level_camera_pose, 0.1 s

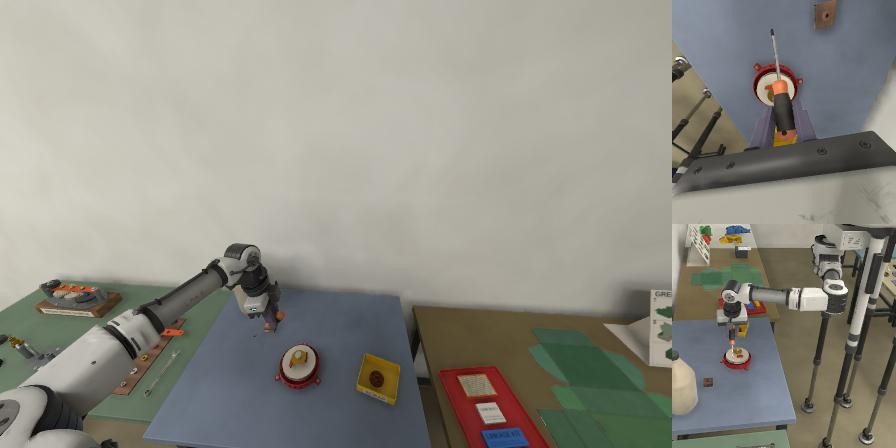R -176 551 427, 21 98 0, 3 0 100, 25. Base. Camera 747, 0 49 87, 100 0 0
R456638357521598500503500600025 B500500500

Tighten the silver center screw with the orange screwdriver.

R459634355534594495514500599000
